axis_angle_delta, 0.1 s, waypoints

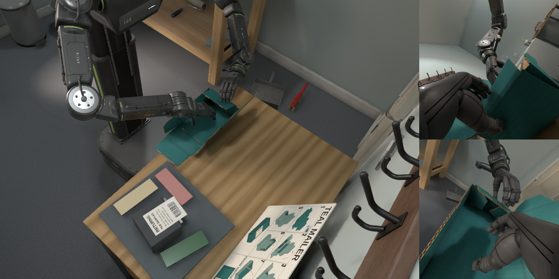R 463 -47 874, 1 6 -100, 26 96 6, 57, tips 13 7 106, 17 76 106, 4 78 106, -10 80 102, -24 82 89. L 481 87 891, 39 -63 -67, -2 73 -69, 51, tips 12 -8 105, 17 -71 105, 3 -71 105, -11 -71 103, -23 -74 92. Base. Camera 928 -659 1868, -31 47 -83, 77 64 7

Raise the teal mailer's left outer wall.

right position: -1.9 0.7 2.5; rotation: 0.38 -0.01 -0.92 11.9; gripper: 5.3; thumb: 0.0 0.5 -0.1; index: 0.0 -0.4 0.0; middle: 0.0 -0.3 0.0; ring: 0.0 -0.5 0.0; little: 0.1 -0.5 0.2
left position: 0.1 0.1 -0.2; rotation: -0.89 0.39 -0.23 0.6; gripper: 4.8; thumb: 0.0 0.0 0.0; index: 0.0 0.7 0.0; middle: 0.0 0.0 0.0; ring: 0.0 0.0 0.0; little: 0.0 0.0 0.0
base: -0.1 0.0 0.1
